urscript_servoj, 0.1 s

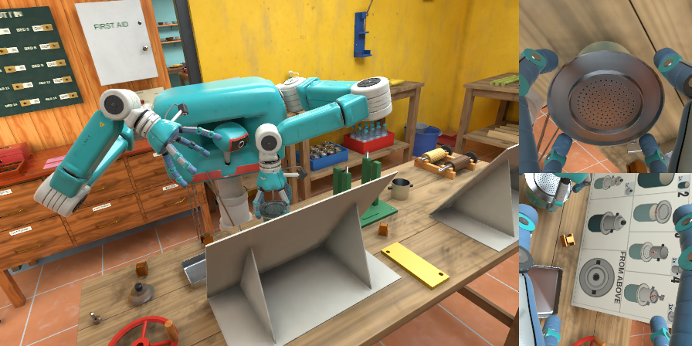R joints 59 41 -19 129 83 -88 94, 387 -78 1097, 25 69 -68, 97 -22 14, 126, tips 0 -73 123, 72 0 123, 0 72 123, -72 0 123. L joints 89 44 -85 125 -93 76 125, 326 101 887, 0 -2 -100, 90 43 -1, 98, tips 0 57 124, 56 0 123, 0 -54 123, -55 0 123. Torso joints 410. Base. Camera 1050 -43 1358, -89 14 -43, 20 97 -11
servoj([1.0286, 0.7226, -0.3323, 2.2549, 1.4506, -1.5406, 1.6352]) # right
rq_move(0) # right
set_thumb([0.000, -0.073, 0.123]) # right
set_index([0.072, 0.000, 0.123]) # right
set_middle([0.000, 0.072, 0.123]) # right
set_ring([-0.072, 0.000, 0.123]) # right
servoj([1.5582, 0.7652, -1.4921, 2.1845, -1.6247, 1.3306, 2.1754]) # left
rq_move(57) # left
set_thumb([0.000, 0.057, 0.124]) # left
set_index([0.056, 0.000, 0.123]) # left
set_middle([0.000, -0.054, 0.123]) # left
set_ring([-0.055, 0.000, 0.123]) # left
set_torso([0.410])
set_base([0.000, 0.000, 0.0000])

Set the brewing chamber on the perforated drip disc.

rq_move(52) # left
set_index([0.057, 0.000, 0.123]) # left
set_middle([0.000, -0.056, 0.123]) # left
set_ring([-0.057, 0.000, 0.123]) # left
set_base([0.000, 0.000, -0.0003])
